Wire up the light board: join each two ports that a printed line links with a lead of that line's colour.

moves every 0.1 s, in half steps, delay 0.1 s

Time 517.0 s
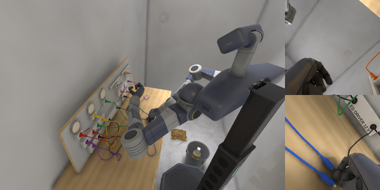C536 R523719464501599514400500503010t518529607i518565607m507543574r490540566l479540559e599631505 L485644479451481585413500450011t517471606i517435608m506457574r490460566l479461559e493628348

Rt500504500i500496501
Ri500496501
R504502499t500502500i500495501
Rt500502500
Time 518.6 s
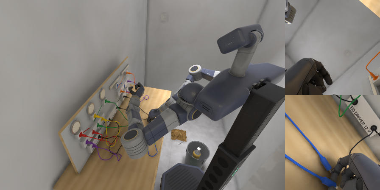C536 R523719463500599514400500503000t518535606i521557607m507543566r490540559l479540554e599631505 L485644479451481585413500450011t517471606i517435608m506457574r490460566l479461559e492628348

R502478503500498500500
R498460508500496500500t502507496i502492495m500501498r499501499l500501498e502464510
R492446520500492500500t501504498i501495497e501448512
R487434534498486501500t501503499i501496498m500501499r499501499e510432518
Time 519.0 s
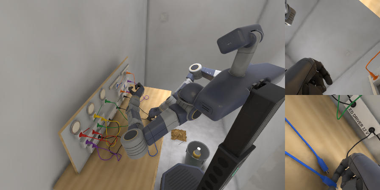C536 R523714464501599513400500501000t518535606i519557608m507544564r490541557l478541552e599627506 L485644479451481585413500450011t517471606i517435608m506457574r490460566l479461559e493628348

R480426545497480499500m500501500r500502499
R476424556496476498500
R472426561494474499500r500501500
R470430562496476501500
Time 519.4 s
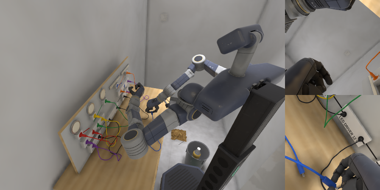C536 R517697475499599511401501485002t518534606i519557608m507545563r490543556l478542551e603607510 L485644479451481585413500450011t517471606i517435608m506457574r490460566l479461559e493628348

R472434558496476501500
R471434559494474499500t500505498e531548520
R470430565496470498500
R474434564496470498500t501506497i501494497 L509504503
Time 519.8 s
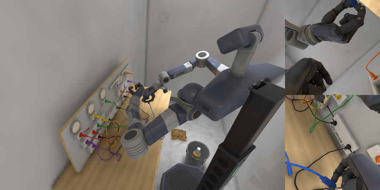C536 R509682489498600507405500467001t518534606i519557608m507545563r490543556l478542551e608612513 L485644479451481585413500450011t517471606i517435608m506457574r490460566l479461559e493628348

R477442550497474499500t501507496i501493496 L515510507
R482456537497482499500t501508496i501492496 L527520515
R490470524499488498500t501509496i501492495 L543532524
R496484512500494500500t501505498i501495497 L558546535
